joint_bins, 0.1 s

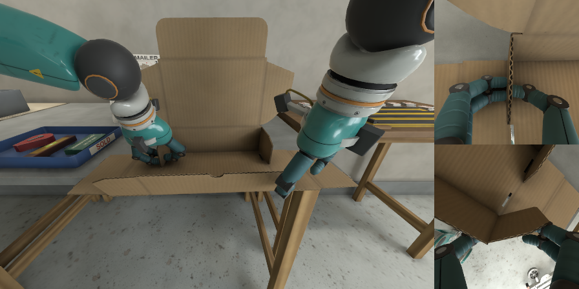R joints 86 60 -80 129 -121 79 -38, 422 -141 42, 31 0 -95, 61 -77 20, 47, tips 0 -33 130, 12 32 131, -12 32 131. L joints 87 54 -86 109 -134 66 -5, 539 132 8, 49 -3 -87, -4 -100 1, 0, tips 0 10 126, 12 -6 130, -12 -6 128. Torso joints 447. Base. Head 0 26. Camera 195 0 219, 90 0 -44, 0 -100 0

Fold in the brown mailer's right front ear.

132 124 124 128 123 128 111 95 128 128 128 128 128 128 128 128 128 128 128 128 128 128 128 128 0 128 128 128 128 128 128 128 128 128 128 128 128 128 128 128
